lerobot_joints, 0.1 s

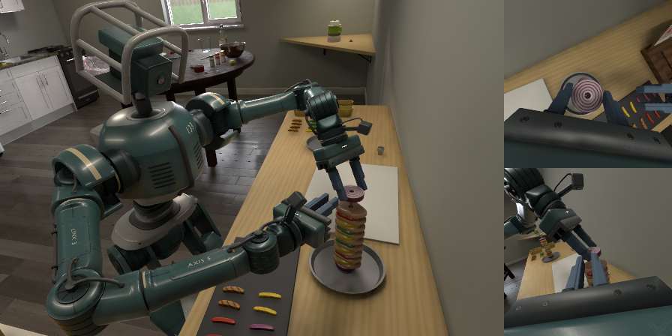R joints 80 33 -83 91 -15 24 -83, 529 66 283, 16 99 -3, 99 -16 -1, 14. L joints 100 45 -82 102 -99 79 39, 547 157 264, 47 -17 -86, -34 -94 0, 55. Torso joints 378. Base. Camera 764 -464 704, -56 67 -50, 80 60 -9
{"right_j1.pos": 79.6, "right_j2.pos": 32.9, "right_j3.pos": -83.5, "right_j4.pos": 90.8, "right_j5.pos": -15.1, "right_j6.pos": 23.6, "right_j7.pos": -83.3, "right_grip.pos": 13, "left_j1.pos": 99.7, "left_j2.pos": 44.7, "left_j3.pos": -82.5, "left_j4.pos": 102.1, "left_j5.pos": -98.9, "left_j6.pos": 78.6, "left_j7.pos": 38.6, "left_grip.pos": 50, "t1.pos": 378.3, "forward.pos": 0.0, "left.pos": 0.0, "turn_left.pos": 0.0}

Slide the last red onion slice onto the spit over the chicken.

{"right_j1.pos": 79.6, "right_j2.pos": 32.9, "right_j3.pos": -83.5, "right_j4.pos": 90.8, "right_j5.pos": -15.1, "right_j6.pos": 23.6, "right_j7.pos": -83.3, "right_grip.pos": 13, "left_j1.pos": 99.5, "left_j2.pos": 44.7, "left_j3.pos": -82.6, "left_j4.pos": 102.2, "left_j5.pos": -99.1, "left_j6.pos": 78.5, "left_j7.pos": 38.6, "left_grip.pos": 64, "t1.pos": 378.3, "forward.pos": -0.1, "left.pos": 0.0, "turn_left.pos": 0.0}
